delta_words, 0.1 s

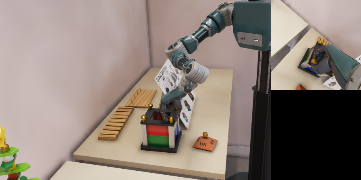R 103 553 1067, 0 100 0, -95 0 31, 20, tips 15 29 124, 24 65 125, 6 63 125, -10 43 55, -22 41 51. Base. Camera 714, -3 36 93, 100 9 0

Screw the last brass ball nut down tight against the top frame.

R left 1 up 1 ccw 26 open 3t500498500i500503500m500502500r500500500l500500500 B500500500
